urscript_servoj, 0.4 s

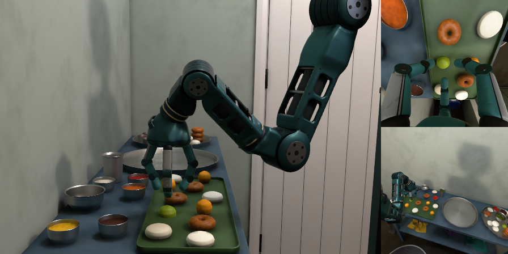R joints -27 17 117 -32 -105 -143, 452 124 66, 0 0 -100, -89 45 0, 47, tips 0 -32 152, 27 16 153, -28 16 153. Torso joints 602. Base. Camera 343 953 323, 8 -99 -15, -100 -8 1
servoj([-0.4668, 0.2977, 2.0397, -0.5656, -1.8317, -2.5039])
rq_move(174)
set_thumb([0.000, -0.032, 0.152])
set_index([0.027, 0.016, 0.153])
set_middle([-0.028, 0.016, 0.153])
set_torso([0.602])
set_base([0.000, 0.000, 0.0000])

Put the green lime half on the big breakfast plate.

servoj([-0.4846, 0.2899, 2.0228, -0.5609, -1.8029, -2.4890])
set_thumb([0.000, -0.032, 0.153])
set_index([0.028, 0.016, 0.153])
set_base([0.000, 0.000, -0.0001])
